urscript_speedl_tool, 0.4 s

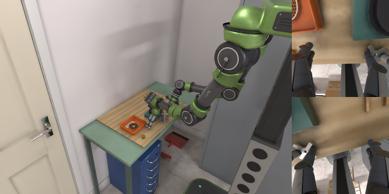R 228 905 1205, 5 100 5, 75 -7 66, 126, tips 0 -72 147, 12 74 147, -12 74 146. L 91 905 1085, -5 100 -5, 75 7 66, 126, tips 0 72 146, 12 -75 146, -12 -74 147. Base. Camera 1795, 1 53 85, 100 -2 0

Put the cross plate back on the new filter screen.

speedl(in_tool([-0.001, 0.003, -0.025, 0.00, 0.00, 0.00]), a=5) # right
rq_move(0) # right
set_thumb([0.000, -0.006, -0.001]) # right
set_index([0.000, 0.000, 0.000]) # right
set_middle([0.000, 0.000, 0.000]) # right
speedl(in_tool([0.000, -0.001, -0.026, 0.00, 0.00, 0.00]), a=5) # left
rq_move(0) # left
set_thumb([0.000, 0.007, -0.003]) # left
set_index([0.000, 0.000, 0.000]) # left
set_middle([0.000, 0.000, 0.000]) # left
set_base([0.000, 0.000, 0.000])
